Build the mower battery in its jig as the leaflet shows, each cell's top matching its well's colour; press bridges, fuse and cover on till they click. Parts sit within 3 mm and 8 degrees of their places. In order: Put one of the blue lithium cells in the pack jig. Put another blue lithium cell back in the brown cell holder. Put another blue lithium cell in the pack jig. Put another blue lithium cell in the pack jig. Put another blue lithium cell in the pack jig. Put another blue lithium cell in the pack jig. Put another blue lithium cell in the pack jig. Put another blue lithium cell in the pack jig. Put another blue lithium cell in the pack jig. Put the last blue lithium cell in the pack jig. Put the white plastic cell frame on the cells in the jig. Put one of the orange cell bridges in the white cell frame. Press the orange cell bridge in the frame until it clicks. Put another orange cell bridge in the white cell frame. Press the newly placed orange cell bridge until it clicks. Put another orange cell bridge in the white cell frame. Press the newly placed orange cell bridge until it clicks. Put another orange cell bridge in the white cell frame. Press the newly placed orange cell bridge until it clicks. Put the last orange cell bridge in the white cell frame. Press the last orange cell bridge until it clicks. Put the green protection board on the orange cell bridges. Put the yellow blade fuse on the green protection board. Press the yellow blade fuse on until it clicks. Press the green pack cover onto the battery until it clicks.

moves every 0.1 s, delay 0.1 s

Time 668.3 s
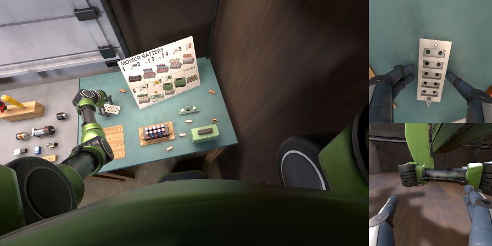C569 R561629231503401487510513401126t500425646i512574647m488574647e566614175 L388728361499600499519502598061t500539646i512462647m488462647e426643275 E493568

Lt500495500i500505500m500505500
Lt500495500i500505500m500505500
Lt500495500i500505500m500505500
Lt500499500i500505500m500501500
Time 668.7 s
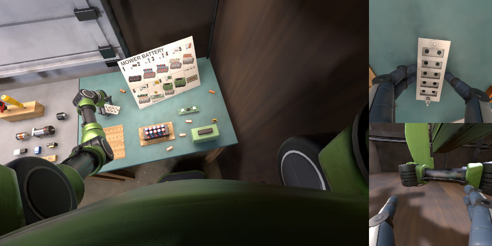C569 R561629231503401487510513401126t500425646i512574647m488574647e566614175 L388728361499600499519502598050t500534646i512467647m488467647e426643275 E493568

Lt500492498i500506499m500506499
Lt500483495i500512497m500512497
L501499499t500476493i500517496m500517496
L501498499t500478494m500517496
L501496499t500478494i500518496m500518496
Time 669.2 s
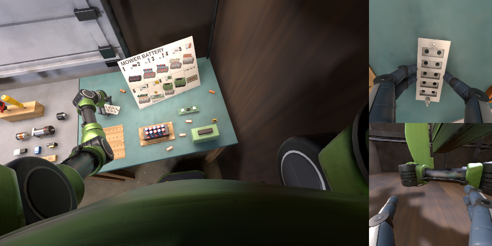C569 R561629231503401487510513401126t500425646i512574647m488574647e567614175 L388728361499600499519502598046t500532645i512468647m488468647e426643274 E493568

L500493500i500518495
L500488500
L499484500500502501500
L502485498500509505500
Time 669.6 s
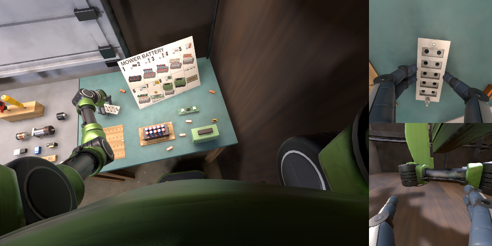C569 R561629231503401487510513401126t500425646i512574647m488574647e566614175 L388726361499600499519502598046t500531645i512468647m488468647e427643274 E493568

L505489497500518510500
L509493497500528515500
L511493497500534519500
L514493496500537521500
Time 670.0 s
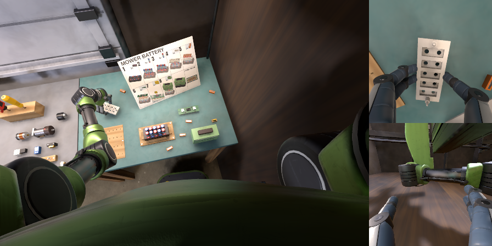C569 R561629231503401487510513401126t500425646i512574647m488574647e567614175 L389722361489599500535504594046t500531645i512468647m488468647e429645271 E493568

L516493496500538521500
L518494495500539521500
L519495493500539520500
L520496492500539520500
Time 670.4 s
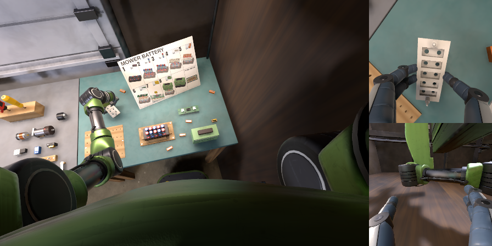C569 R561629231503401487510513401126t500425646i512574647m488574647e566614175 L393720360467594510570517570046t500531645i512468647m488468647e435648265 E493568

L521497491500539520500
L521497489500539521500
L521496488499539520500
L521496488499540520500
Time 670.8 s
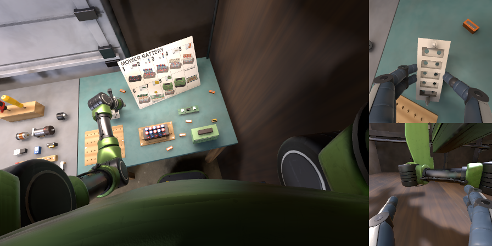C569 R561629231503401487510513401126t500425646i512574647m488574647e566614175 L400719358454584529587537533046t500531645i512468647m488468647e441651256 E493568

L521495489499540519500
L521495489499540519500
L521493489499540519500
L521492490499540519500
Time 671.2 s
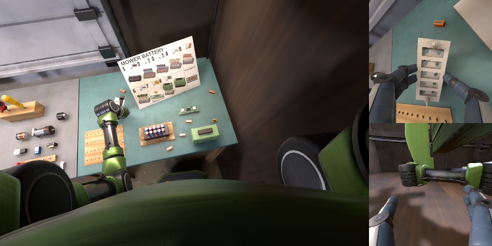C569 R561629231503401487510513401126t500425646i512574647m488574647e566614175 L407717354454573550582557491046t500531645i512469647m488468647e445652247 E493568

L521492490499540519500
L521491490499540519500
L521491490499540519500
L522490490499539519500
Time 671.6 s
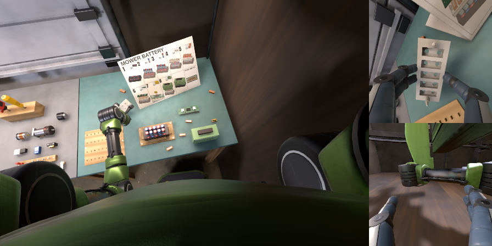C569 R561629231503401487510513401126t500425646i512574647m488574647e566614175 L414714351467565568554572458046t500532645i512469647m488468647e447653239 E493568

L522490490498539519500
L522489490498539520500
L522489491498540520500
L522489490498540519500
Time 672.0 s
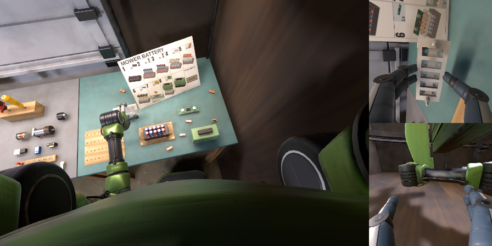C569 R561629231503401487510513401126t500425646i512574647m488574647e566614175 L422710348487561578512579440046t500532645i512469647m488468647e449653232 E493568

L522489491498540519500
L522490491498540519500
L521490491498540519500
L521490491498540519500
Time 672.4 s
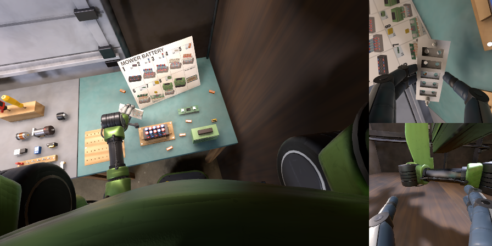C569 R561629231503401487510513401126t500425646i512574647m488574647e566614176 L430707345511562577466575444046t500532645i512469647m488468647e450652228 E493568

L520490492498540518500
L520490493497540518500
L520490494497540519500
L520490494497540519500
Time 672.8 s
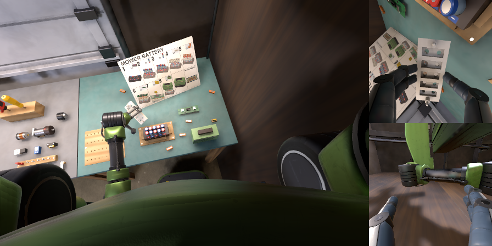C569 R561629231503401487510513401126t500425646i512574647m488574647e566614176 L438704342531569566429563467046t500532645i512469647m488468647e450652227 E493568

L520490494497539519500
L521491493497539519500
L520492493497537519500
L514495495498527513500
